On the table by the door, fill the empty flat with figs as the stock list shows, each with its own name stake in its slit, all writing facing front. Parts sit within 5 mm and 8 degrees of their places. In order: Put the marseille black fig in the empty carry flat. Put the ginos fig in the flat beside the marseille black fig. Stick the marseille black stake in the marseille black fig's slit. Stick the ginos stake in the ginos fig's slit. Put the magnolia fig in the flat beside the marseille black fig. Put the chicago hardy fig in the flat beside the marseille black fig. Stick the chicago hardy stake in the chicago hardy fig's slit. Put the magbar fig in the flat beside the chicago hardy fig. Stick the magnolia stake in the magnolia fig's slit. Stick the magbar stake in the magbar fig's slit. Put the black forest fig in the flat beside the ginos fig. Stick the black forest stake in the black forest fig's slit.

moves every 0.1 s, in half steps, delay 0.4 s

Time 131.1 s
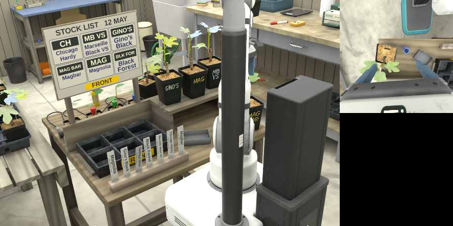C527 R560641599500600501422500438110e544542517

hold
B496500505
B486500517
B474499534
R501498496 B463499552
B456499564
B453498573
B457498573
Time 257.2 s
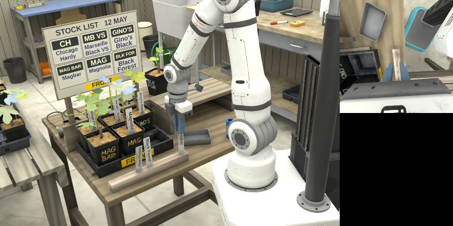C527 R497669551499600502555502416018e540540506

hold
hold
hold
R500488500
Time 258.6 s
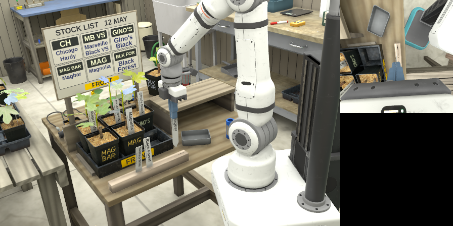C527 R491652550499600502555502416000e547539498

R394452489
R389460489498500501500
R386470490
R386486490
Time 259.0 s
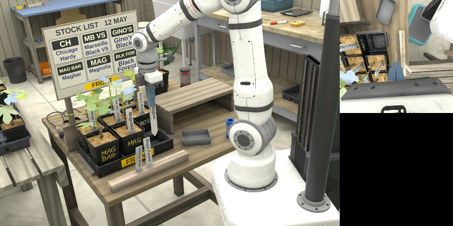C527 R472638548500600501556501417000e542539500

R392506490
R412530492500500500500
R436546495
R463546497
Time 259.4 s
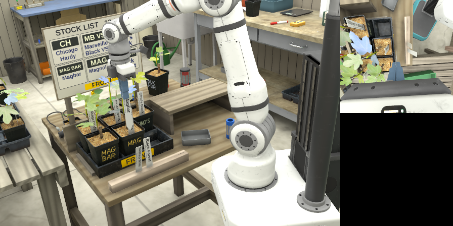C527 R450629545500600500556500417000e529542506

R485536498
R498520501
hold
hold
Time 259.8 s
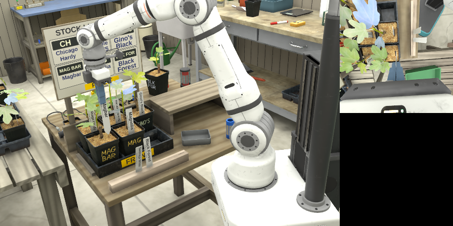C527 R431634543501600500556500417000e513548510

hold
R499504498
R497512499
R497518497
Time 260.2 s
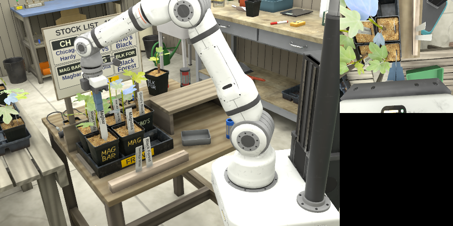C527 R429639543500600500556500417000e511549511

R497518499
R497520499
R498524501
R498534501
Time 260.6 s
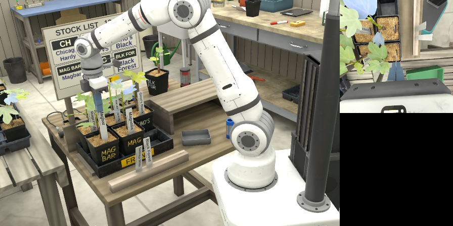C527 R429640543500600500556500417000e510549511

R500540500
R500544500
R500542500
R498538501
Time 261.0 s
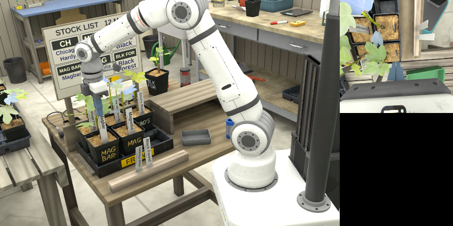C527 R429644543500600500556500417000e509550511

R500530500
R500520500
hold
hold
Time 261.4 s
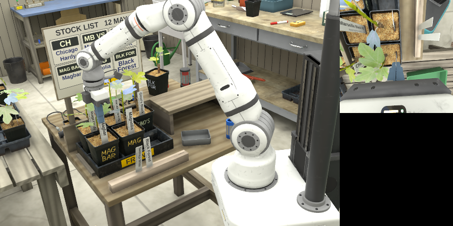C527 R429651543500600500556500417000e506552512

R498510501
R498504501500500500514
R498502501
hold
hold
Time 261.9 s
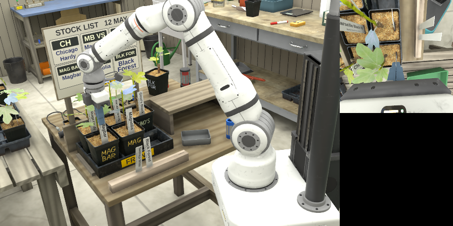C527 R429652543500600500556500417000e506552512

hold
hold
hold
hold
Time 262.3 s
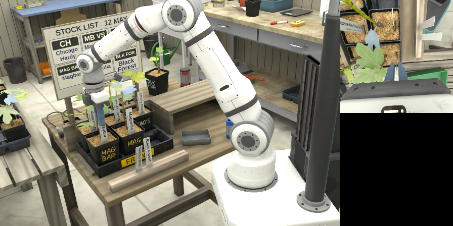C527 R429653543500600500555500417013e506552512

R503496501
R503484501e500484500
R500466500e498466501
R498450501e498454501
R500444500e502452499
R502446499e502454499
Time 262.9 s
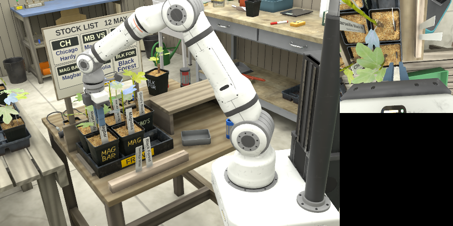C527 R429652543500600500556500417014e506552512

R500454500e500456500
R500458500e498458501
R500460500e498458501
R502468499e494460502
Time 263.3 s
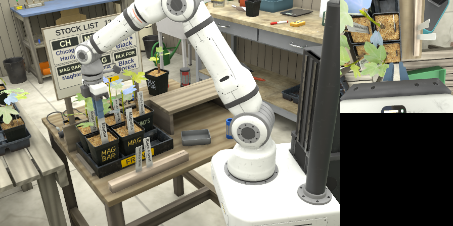C527 R429644543500600500556500417014e506544512

Re494476502
hold
hold
hold
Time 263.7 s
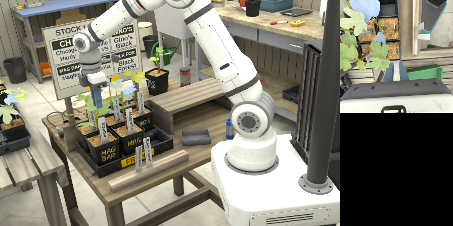C527 R429634543500600500556500417014e507535512

hold
R500498500500502500540
R504498501500504500540
R512498498501510502540
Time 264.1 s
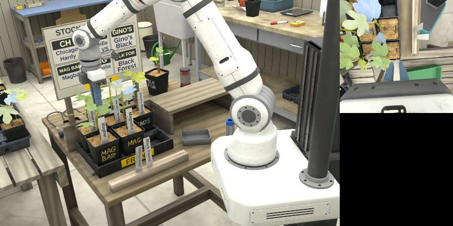C527 R429633543500600500556500417014e506532512

R522498497501518504540
R532496496502526508540
R543494497505532509540
R549494497505536509540
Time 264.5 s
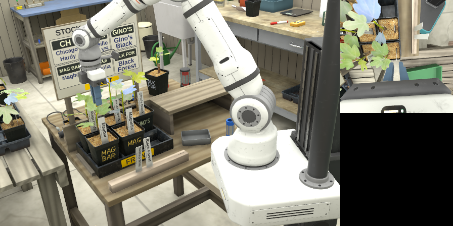C527 R429633543500600500554500416017e506532512

R551494496505538509540
R551496496505540509540
R551496496506540511539
R551496494506538511500
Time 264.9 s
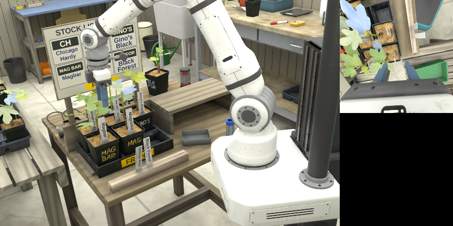C527 R435632542496600502540504408053e513528510

R545494496505534509500
R539496498502530508500
R529498499501522504500
R519498500501514502500
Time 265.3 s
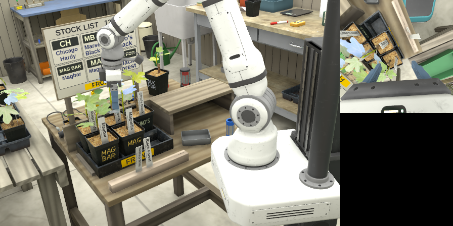C527 R445631542490599508513509401089e523524506

R508498500
hold
R502500499500500500500
R500500500
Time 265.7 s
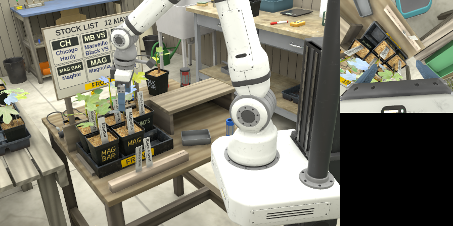C527 R453631541486598512492511401110e532521503

hold
B497500496
B489500484
B476501466
B465501446
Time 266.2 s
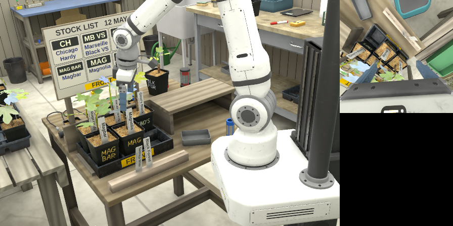C527 R455630541486598513489511401110e533521502

R505498503501502502500 B456501431
B452501418
R503500503 B452502410
B457502412
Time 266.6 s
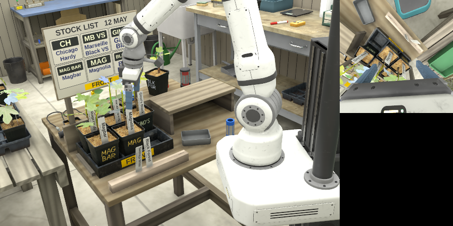C527 R462631545487598513485512402110e537521503

B467502418
R494502502 B478503435
B491504458
R495500497 B503505472
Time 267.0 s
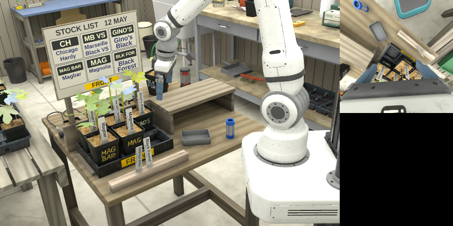C527 R490630560489598516471512405110e557521507

B513506473
R496502499 B521506461
B529505445
B536503427
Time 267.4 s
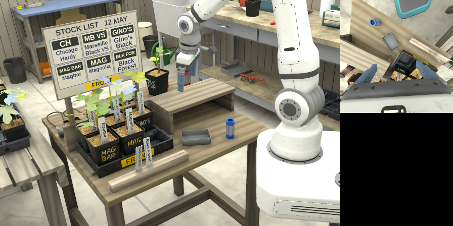C527 R506630572490598517460511409110e569521511

B543501410
R501500502 B548499396
B552497388
R501500502 B554495384
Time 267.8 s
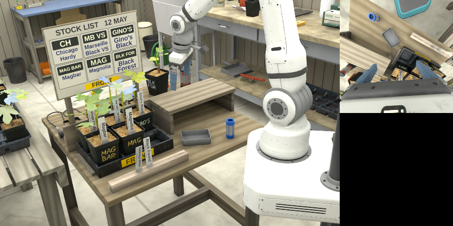C527 R499630577491598517457512411110e562521514

B555493385
R501500502 B555491388
B551490396
B546489407
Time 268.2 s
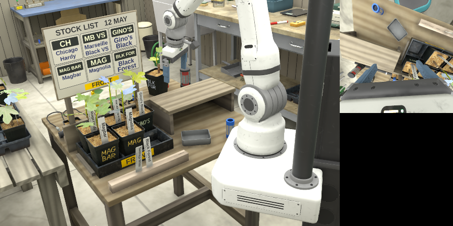C527 R496630596494598518443512419110e548521523

B540487426
B532485451
R498502501 B523484471
R498498494 B513482491
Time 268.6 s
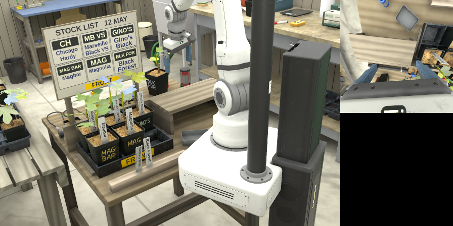C527 R501630621499598519426512434110e534521537

hold
hold
R501498497500498500500
hold
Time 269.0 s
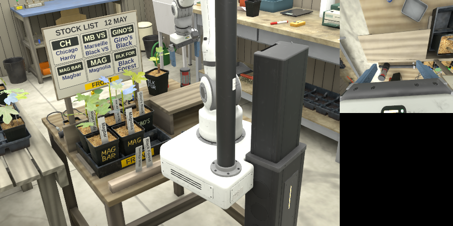C527 R507630634501598519416512446110e527521548

hold
hold
hold
hold
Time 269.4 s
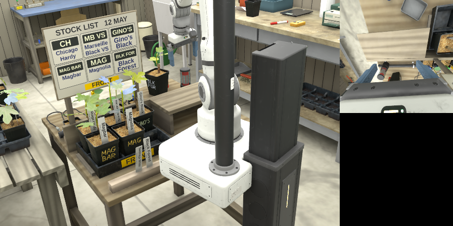C527 R505630635501598519417512445110e526521550

hold
R495504512500502500500 B500500500
R489508524502508499500
R476514550503516501500
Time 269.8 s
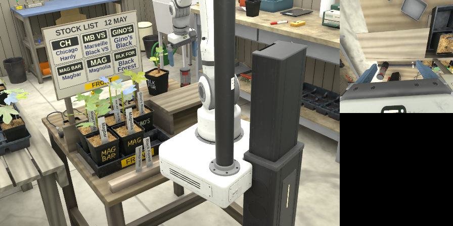C527 R505630635501598519418512445110e526521550

R466518565505524503500
R466518578505532503500
R459522584507536502500
R459520584508540504500
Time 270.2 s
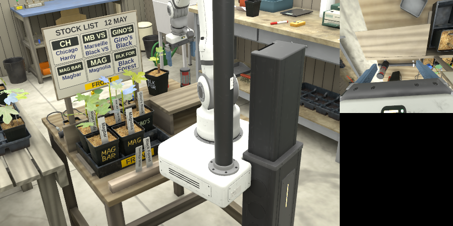C527 R502632639502598519416512447110e524522553

R461516577508540504500
R464516572508542504500
R466518572508542504500
R467516569509540503500
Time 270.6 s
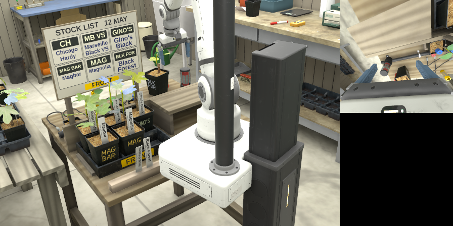C527 R495636654505597522406512468110e519526566

R467512567509540503500
R466514565508540504500
R464516566508542504500
R465518568508540504500
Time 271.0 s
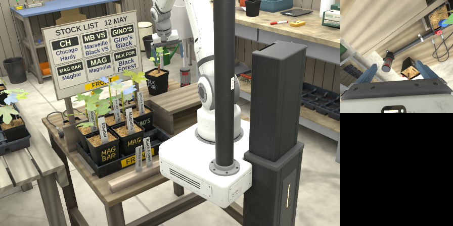C527 R488639668509596525401510497110e513534578

R463518568509540503500
R462522571508540504500
R461528575507542502500
R458542578507540502500
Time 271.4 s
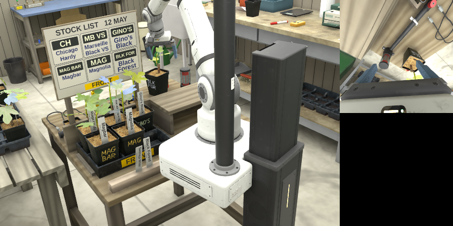C527 R481642682514595526404507526110e507542589

R456554579508538504500
R464564564507528502500
R475566548505516503500
R485556526503506501500
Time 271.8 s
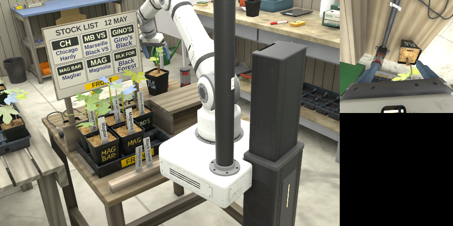C527 R473647696520595526415504552110e499556601

R495538512
R499518503
hold
hold
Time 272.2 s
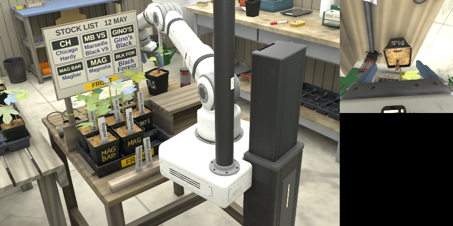C527 R466660708523594525425500566110e492578612

hold
hold
R503512503503498497500
R509524508506498494500
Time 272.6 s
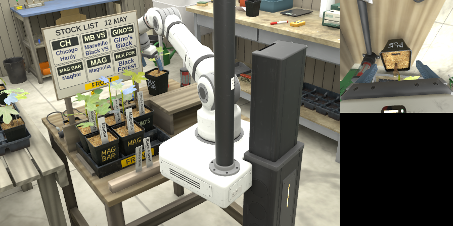C527 R466663709523594525425500567110e492582614

R513542515510498491500
R517548520512500490500
R516546518510500493500
R513532515508500493500
R509516508
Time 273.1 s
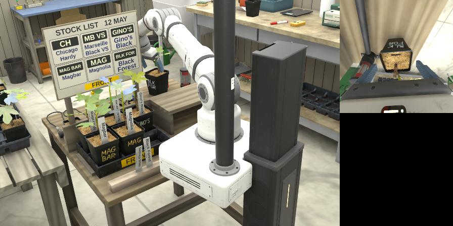C527 R467666710525593528425500566110e491583614

hold
hold
R500500500500500500495
hold
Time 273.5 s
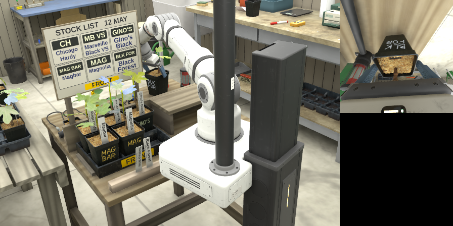C527 R470674713530589534425500566110e491588616

hold
R502498499501500502495
hold
R502498499500500500495
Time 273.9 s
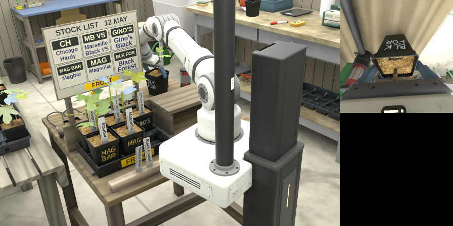C527 R470675713530589534425500566105e490589616

hold
hold
hold
R500500500500500500495
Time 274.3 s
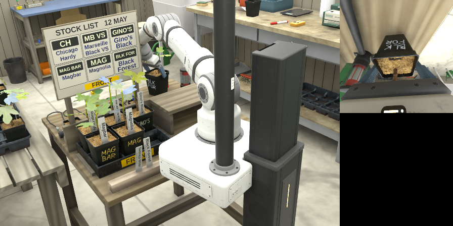C527 R470675713530589534425500566099e491589616

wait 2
R500488500
R501474497
R503450491
R509430481
R515414460
R522412443500498500500
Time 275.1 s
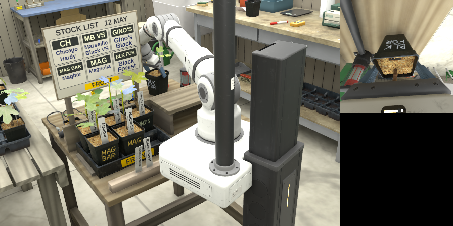C527 R470675713530589534425500566099e490588616

R530412428500492500500
R534420422500486500500
R542428420500478500500
R546436419499472498500
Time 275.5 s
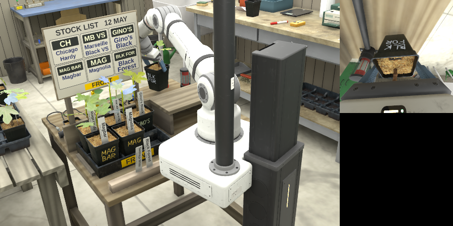C527 R471664710530589534425500566099e492578612

R554444418499470498500
R560452418500468500500
R569458426500466500500
R577460432500466500500
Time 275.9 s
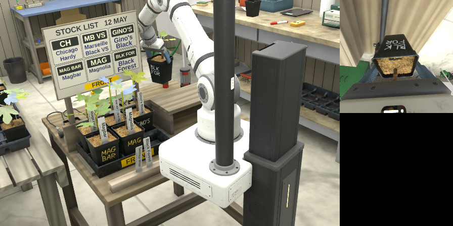C527 R478649695526589537419499558099e499554599

R583464438499468498500
R584470442499472498500
R576478449500478500500
R563484455500484500500
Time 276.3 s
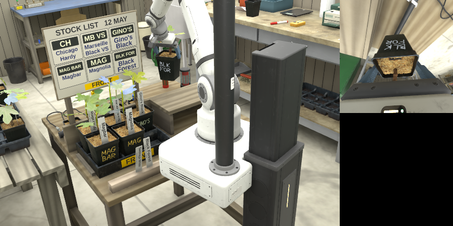C527 R490639679517589542408499538099e510537582

R543490463500490500500
R525492473499494498500
R510494486
hold
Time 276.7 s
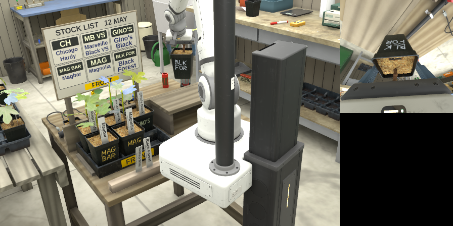C527 R506634668508589545402500519099e521528569

hold
R497496499
B496500503
B489500512
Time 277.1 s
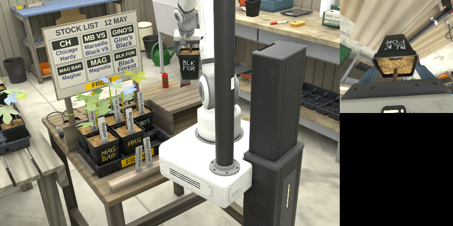C527 R512633662506589545401500514099e524525563

B481499524
R501494496503500501500 B474499537
B466499547
B459499558
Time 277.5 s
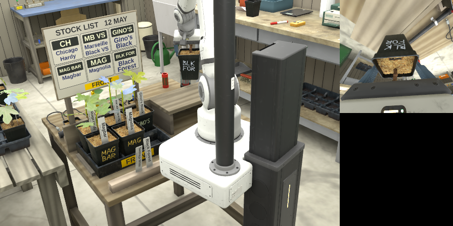C527 R513633662507589544401501514099e525525563

R501494497 B453499569
B449500577
R499496496 B445499588
R499496496500498500500 B442498598
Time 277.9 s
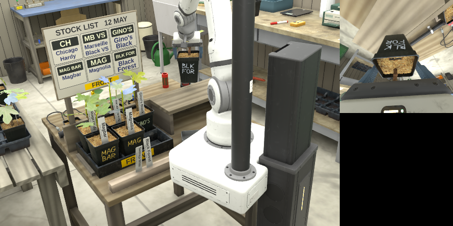C527 R510633652503589545400500506099e529525556

B440497605
B440497609
B441497611
R497496499 B443495614
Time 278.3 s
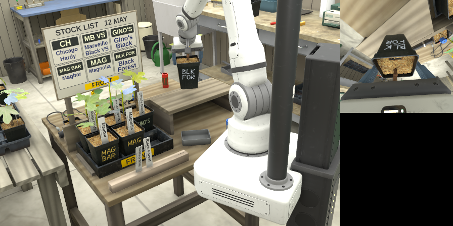C527 R508633633496589545400500492099e541525542

B445494612
B450494607
B455494599
B459492589
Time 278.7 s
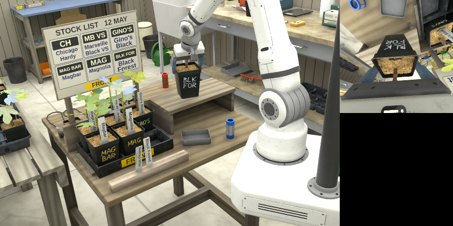C527 R507633610488589544404500473099e555525526

R505496503 B464492573
R506496505 B473495557
R497496499 B481494543
B489494526
